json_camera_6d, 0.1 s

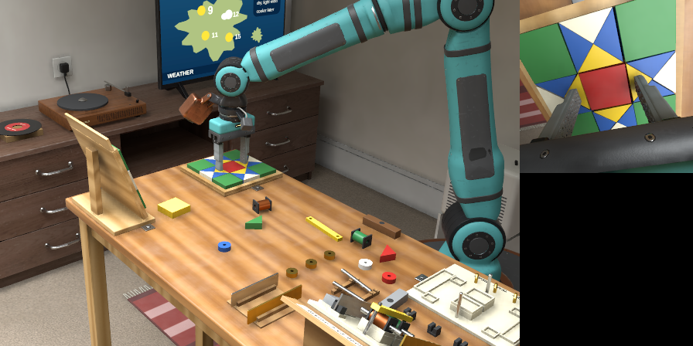R -72 -28 1648, -3 91 42, -77 24 -58, 67. Base. Camera 702, 3 -91 -42
{"arm": {"position": [-0.072, -0.028, 1.648], "rotation": [0.633, 0.343, -0.694, -0.774, 0.244, -0.584], "gripper": 0.067}, "base": [0.000, 0.000, 0.000]}

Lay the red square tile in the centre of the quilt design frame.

{"arm": {"position": [-0.072, -0.048, 1.639], "rotation": [0.633, 0.343, -0.695, -0.774, 0.245, -0.584], "gripper": 0.067}, "base": [0.000, 0.000, 0.000]}
